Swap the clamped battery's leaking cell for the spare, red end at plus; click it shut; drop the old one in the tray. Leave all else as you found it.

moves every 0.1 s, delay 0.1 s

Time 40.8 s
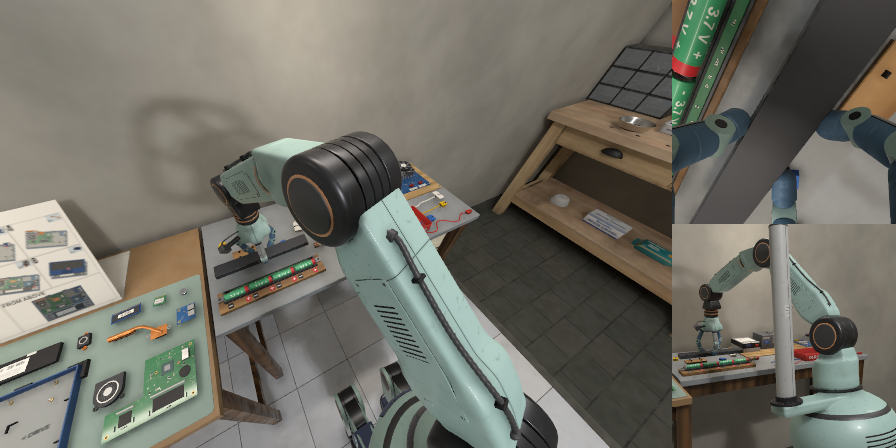C547 R442637351500600500454500589047t500467647i527516646m474515646e501535301

R517499471
R512503479
R507504488t500506498i500497500
hold
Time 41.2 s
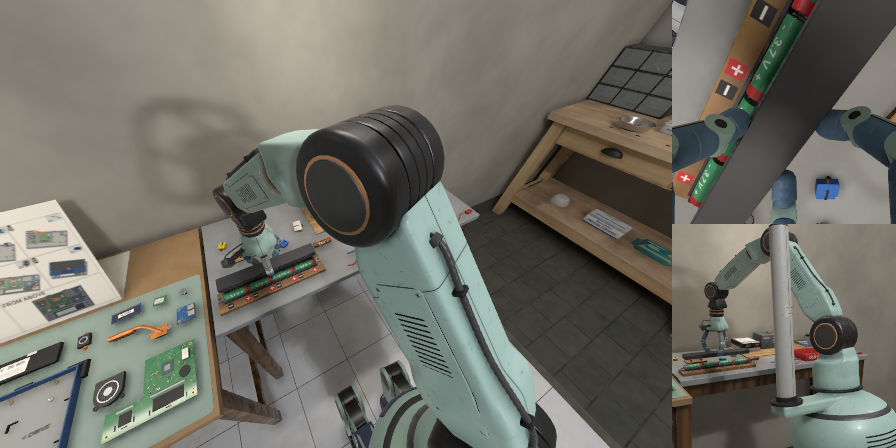C547 R448636340500600501454499589047t500467647i527516646m474515646e506527295

R500501499499501500500
hold
R500500501
R501501500
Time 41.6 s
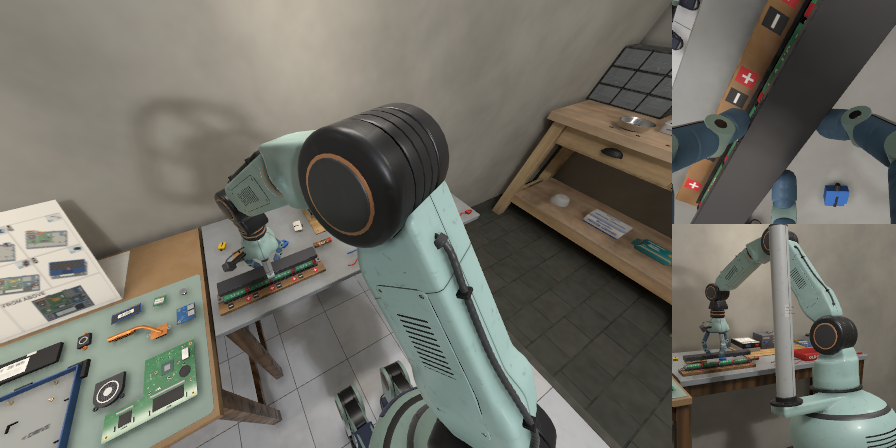C547 R449636339500600500455500589048t500467646i528516646m474515646e507526294

R502504498499499502500
R503506498498499504500
R502508499498500503500
R500509500
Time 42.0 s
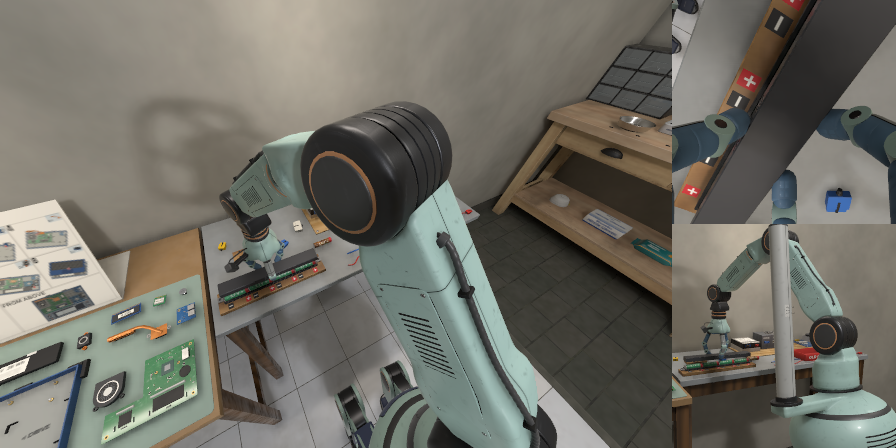C547 R450638338497600498454500589048t500467646i528516646m474515646e508526294

R500508500
R499506499
R496503498
R495502497
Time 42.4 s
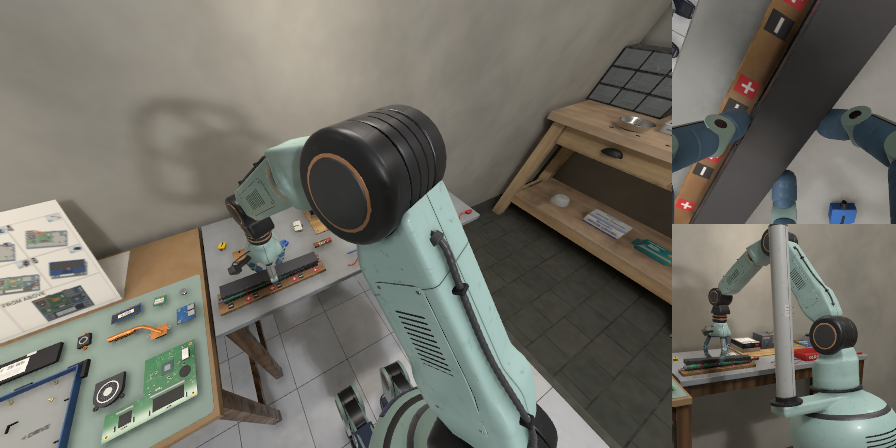C547 R450641338496600497454500589048t500467646i528516646m474515646e507527296

R497503498501500499500
R498504499501500498500
R499505500501500498500
R500503500501500498500
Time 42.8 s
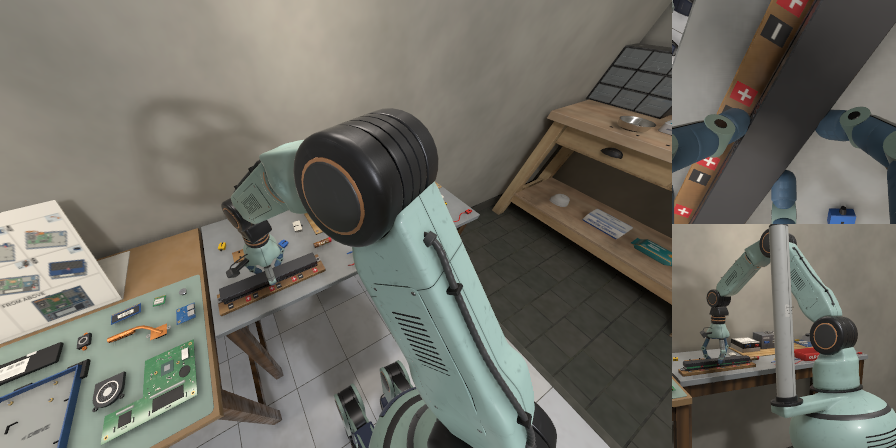C547 R449643338498600498454500589047t500467646i527516646m473515646e505528296

R500501500
hold
hold
R500502500t500516495i489489495m512489495
R500503500t500528488i474481485m527481484
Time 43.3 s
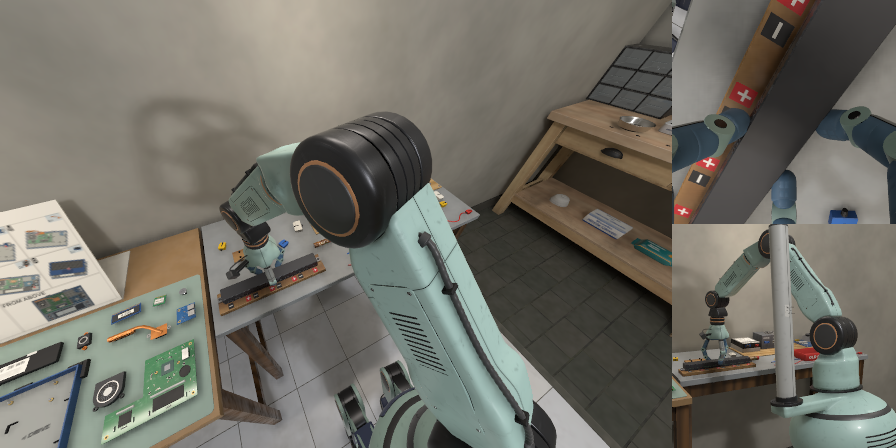C547 R449644338500600499454500589047t500467646i527516646m474515646e505529296

R500506500t500538479i462475472m538475471
R500508500t500539479i468475475m532475474
R500510501t500537480i479475481m521474481
R500512501i488475486m512474486
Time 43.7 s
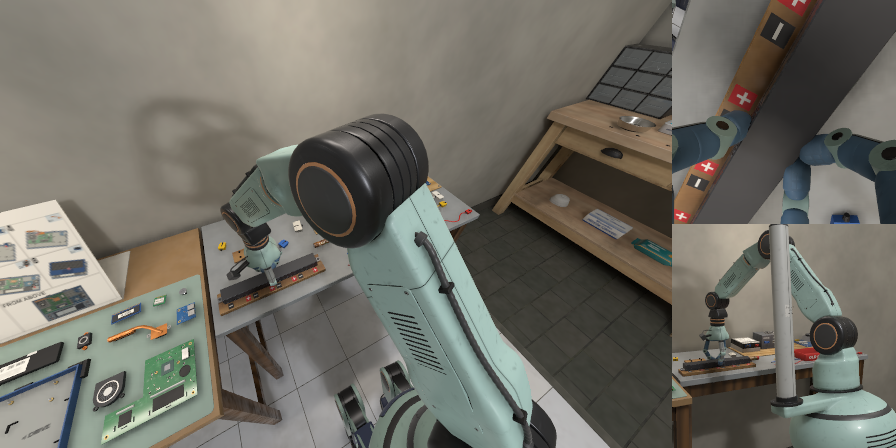C547 R449645338500600499454501589027t500469645i508515640m492514639e504529297

R500512500t500536481i480479481m520478481
R500512500
hold
hold
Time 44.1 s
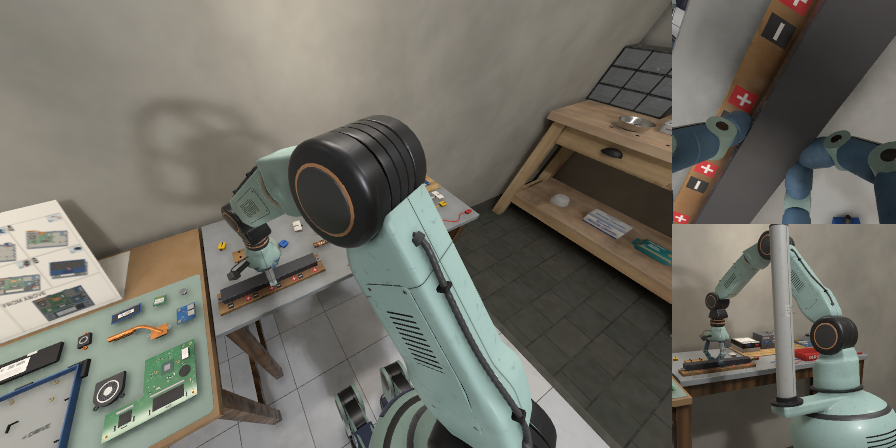C547 R449645338500600499454501589026t500469645i507515639m494515639e503530297

R499507501t500533484i484480485m516479485
R499503501t500528489i490483492m510483491
R499499501t500522492i497487496m504486496
R499496501t500517496i503490500m498490500
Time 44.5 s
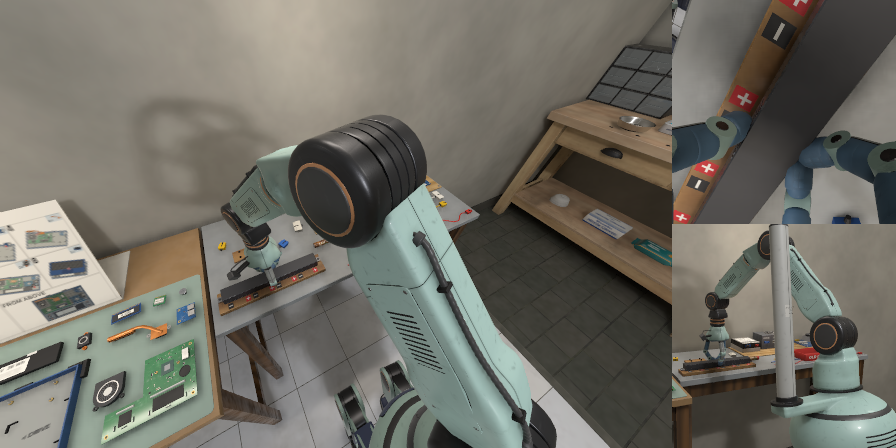C547 R449645338500600498454502589027t500469645i507515640m494515639e504530297

Rt500514497i505492501m495492501
R500497500t500513497i506494501m494494501
Rt500512496i507495501m493495501
Rt500511497i507496501
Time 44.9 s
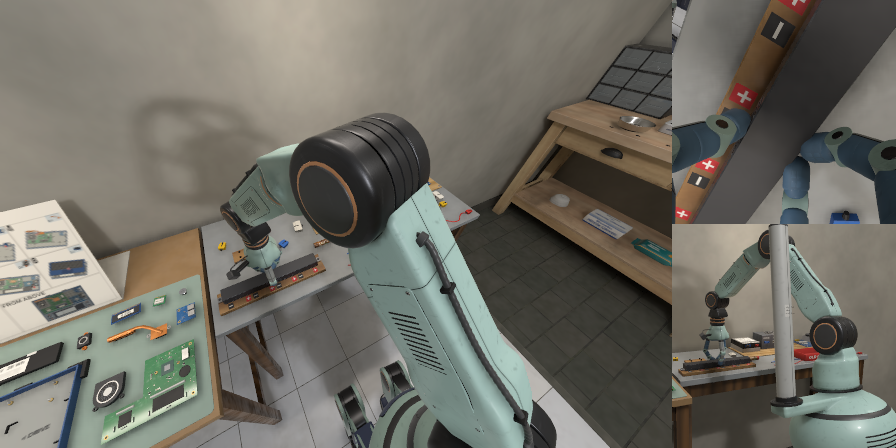C547 R449644338500600499454501589030t500468647i510515642m491515642e504529296

Rt500508498i503498501m497498501
Rt500503499i500499500m500499500
Rt500499500i499500500m501500500
Rt500497500i501501500m499501500
Rt500495500i503502500m497502500
R500500500t500493499i515505502m484505502
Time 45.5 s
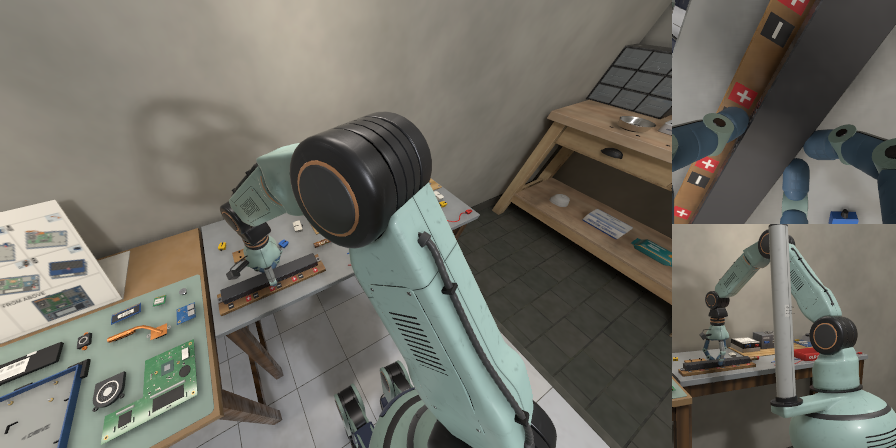C547 R449644338500600499454500589034t500465647i512516642m489516642e505529296

Rt500497499i516502503m483503503
Rt500502500i513501503m486501503
Rt500503500i507500502m492499502
Ri504500501
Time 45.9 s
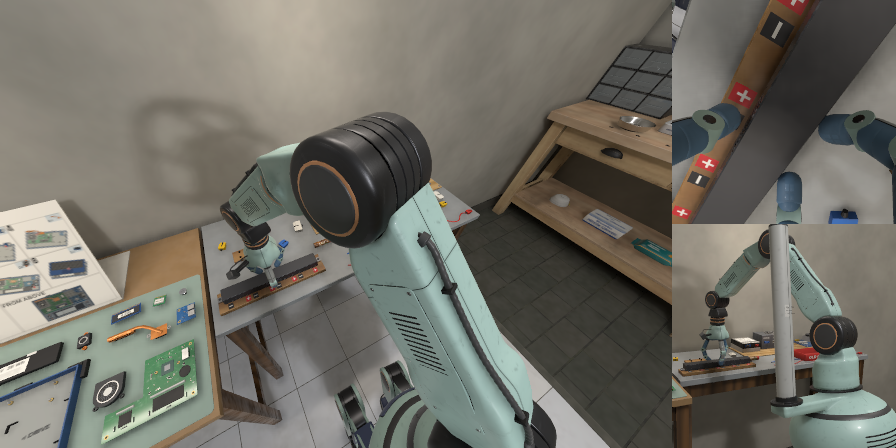C547 R449644338500600499454500589055t500461646i527519645m473519645e505529296

Rm497500501
hold
hold
R500492500
R501484502t500505500i497497500m504497500
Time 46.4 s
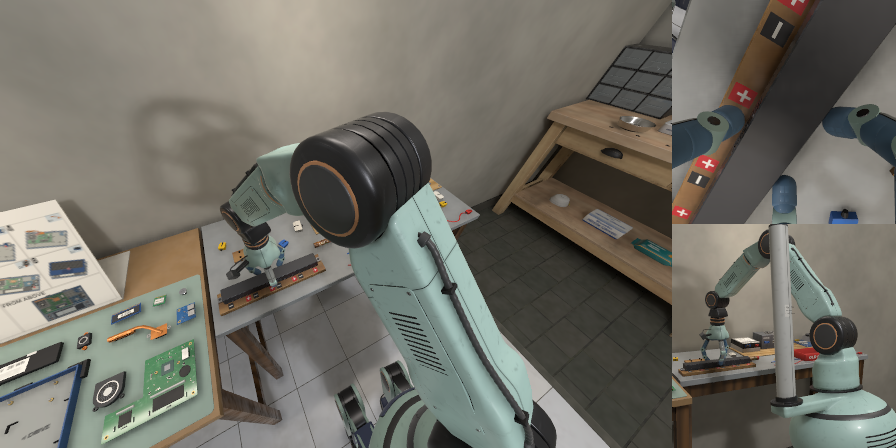C547 R449644338500600499454500589058t500463646i531519646m468519647e505529296

R508482508
R517485516t500505500m504497500
R526491526t500505500i497498500m504498500
R534497533t500504500i497498500m504498500
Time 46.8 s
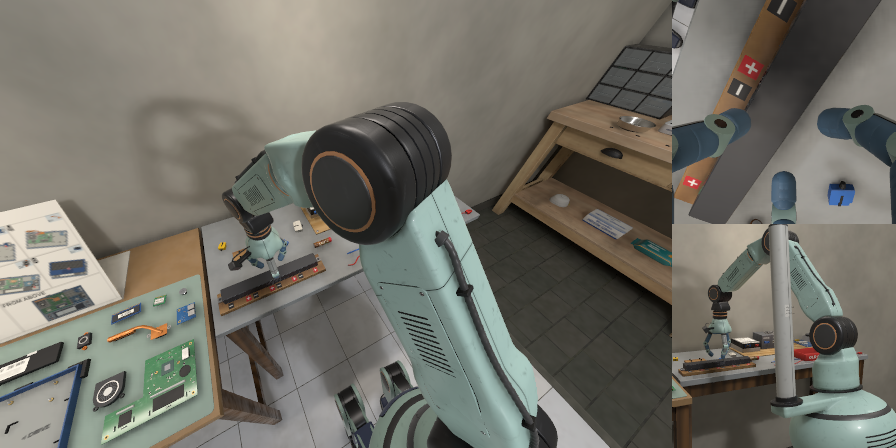C547 R452637342499600499454500589049t500468646i528516646m472516647e508526295

R537500536i497498500
R538500536t500502500m503498499
R538500537501500499500t500505498i494497498m507496497
R536500536t500501500i499500500m502499500
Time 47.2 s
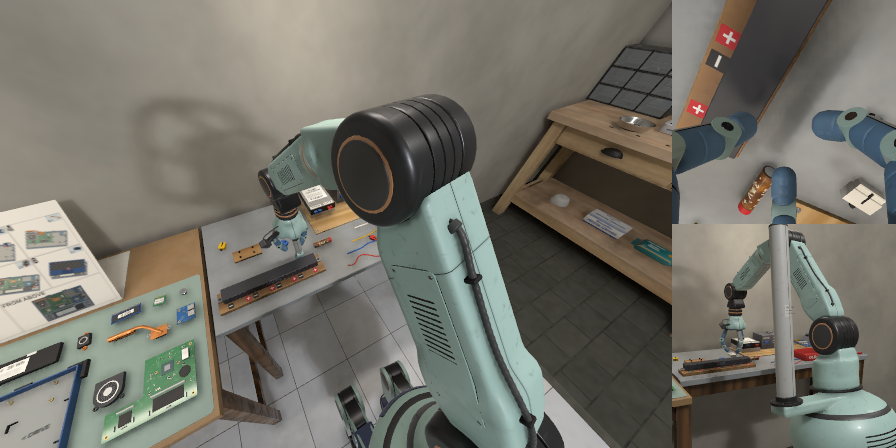C547 R468636357499600499454500589041t500472646i525514646m476514646e515526300

R534501533t500499501i500500501m498501501
R530501529
R520506519
R509511509
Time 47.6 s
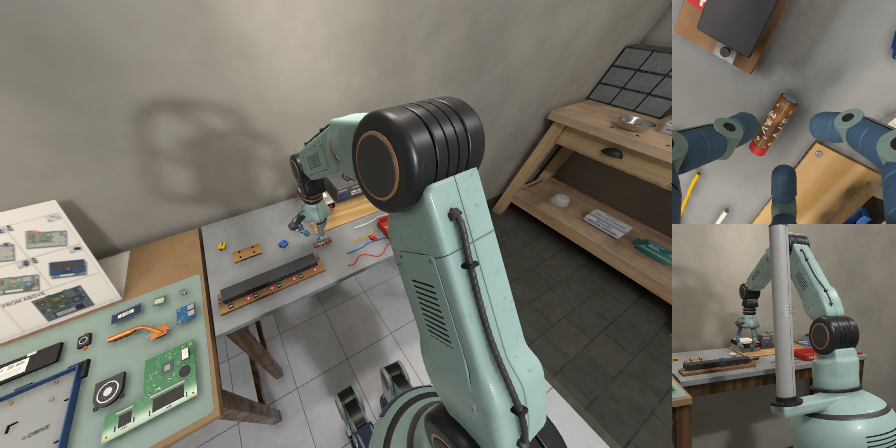C547 R483636372500600500454500589039t500473647i524514646m477513646e519529307

R502508503
hold
hold
hold
R500508499t500502500i499499500m501500500
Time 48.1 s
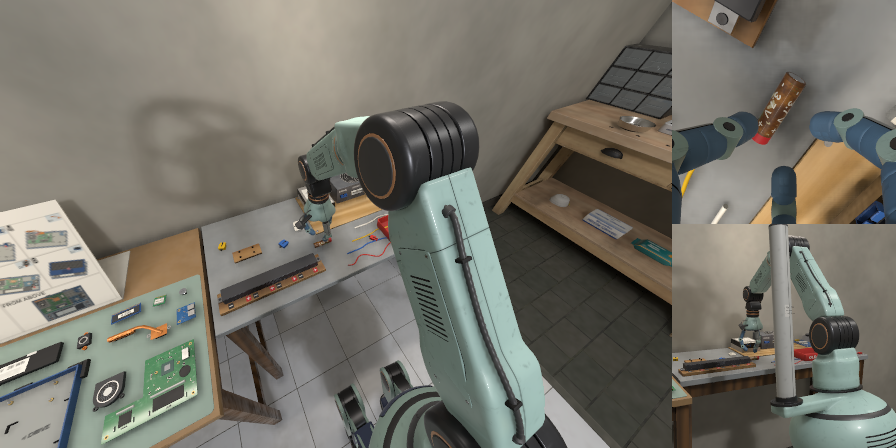C547 R485639374500600500454500589040t500472647i524514647m476514646e520531309

R500515498500501500500t500501500i499500500
R500517498
R500516499
R500515500
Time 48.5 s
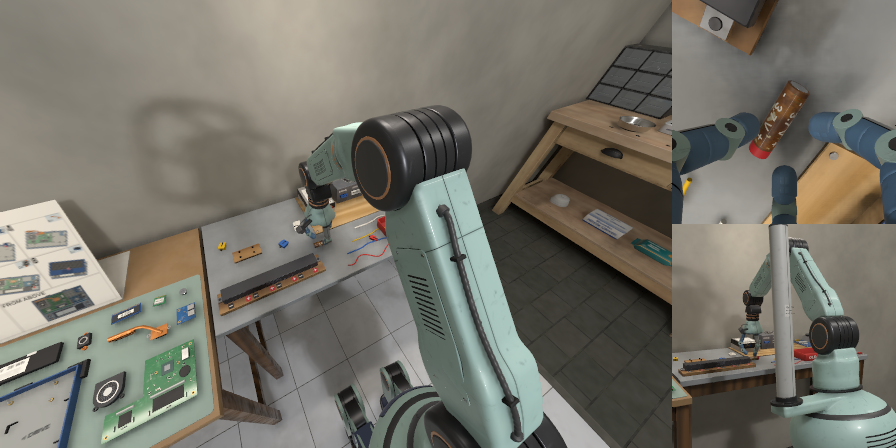C547 R485644373500600500455500589038t500473647i523514647m477514646e519532310

R500513500
R500507500
hold
hold
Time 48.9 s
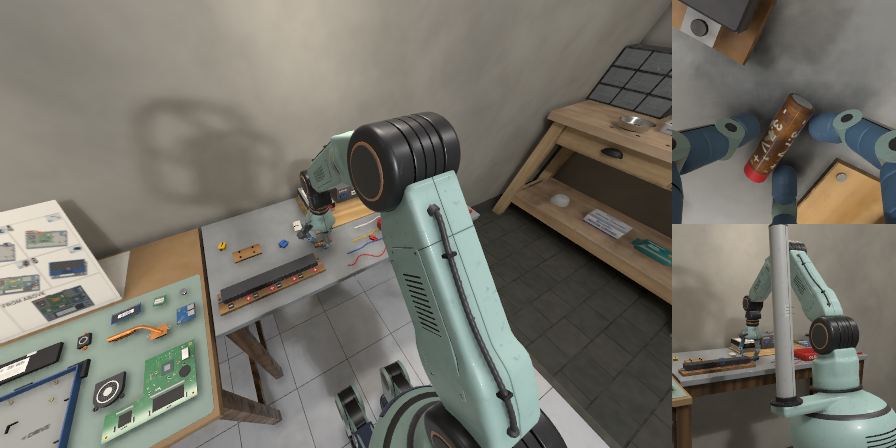C547 R485650373500600500455500589038t500473647i523514647m477514646e518535312

Rt500506500i491494500m509494500
hold
Rt500506500i495497500m504497500
Rt500502499
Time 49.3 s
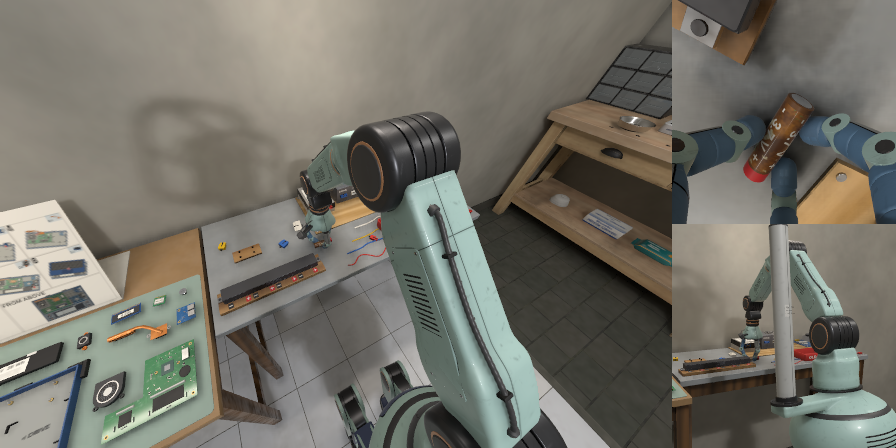C547 R485650373500600500455500589025t500478647i517510647m483510647e518534312

Rt500506497i494496497m506496497
Rt500511495i488492493m513492493
Rt500514494i485490491m516490491
Ri489491493m510491493
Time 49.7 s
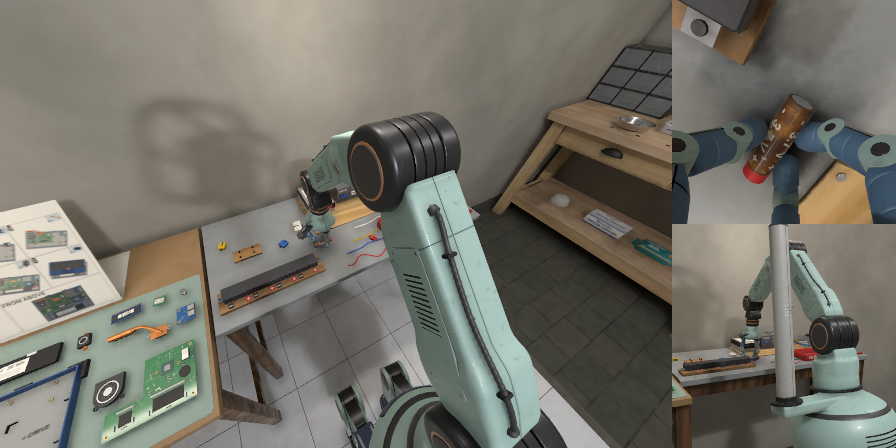C547 R485650373500600500455500589017t500479646i511509644m489509644e518534312

Rt500515493i494491496m505492496
Rt500514494i493493496m506493496
hold
hold
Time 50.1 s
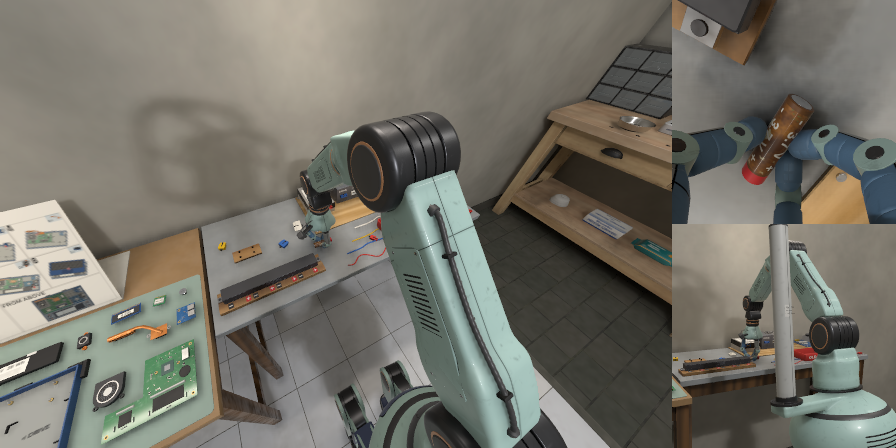C547 R485650373500600500455500589012t500479646i507508643m493508642e518534312

R500492500
R500483500
R500475500
R501470501
